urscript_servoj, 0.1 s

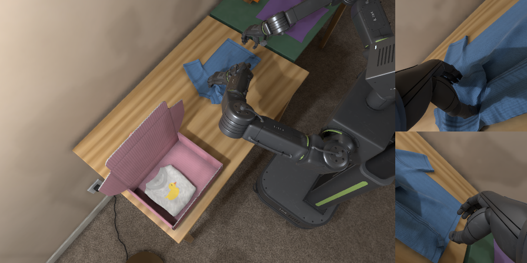R joints 116 37 -118 105 -111 60 -103, 574 -132 107, 0 0 -100, 100 -1 0, 35, tips 12 15 104, 17 63 105, 3 63 105, -10 63 103, -23 65 92. L joints 105 22 -122 97 59 -60 97, 586 70 16, 2 1 -100, -99 -13 -2, 54, tips 13 -3 104, 18 -70 105, 3 -70 105, -10 -71 102, -23 -72 92. Torso joints 559. Base. Camera 194 657 1116, 27 -29 -92, -78 -62 -4
servoj([2.0191, 0.6450, -2.0678, 1.8326, -1.9324, 1.0412, -1.8022]) # right
rq_move(143) # right
set_thumb([0.012, 0.015, 0.104]) # right
set_index([0.017, 0.063, 0.105]) # right
set_middle([0.003, 0.063, 0.105]) # right
set_ring([-0.010, 0.063, 0.103]) # right
set_little([-0.023, 0.065, 0.092]) # right
servoj([1.8319, 0.3784, -2.1332, 1.6864, 1.0213, -1.0517, 1.6916]) # left
rq_move(84) # left
set_thumb([0.013, -0.003, 0.104]) # left
set_index([0.018, -0.070, 0.105]) # left
set_middle([0.003, -0.070, 0.105]) # left
set_ring([-0.010, -0.071, 0.102]) # left
set_little([-0.023, -0.072, 0.092]) # left
set_torso([0.559])
set_base([0.000, 0.000, 0.0000])

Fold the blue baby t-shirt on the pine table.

set_thumb([0.012, 0.016, 0.104]) # right
servoj([1.8319, 0.3795, -2.1337, 1.6910, 1.0177, -1.0538, 1.6964]) # left
rq_move(49) # left
set_thumb([0.013, 0.004, 0.103]) # left
set_index([0.018, -0.076, 0.105]) # left
set_middle([0.003, -0.076, 0.105]) # left
set_ring([-0.010, -0.076, 0.102]) # left
set_little([-0.023, -0.076, 0.092]) # left
set_base([0.000, 0.000, -0.0001])
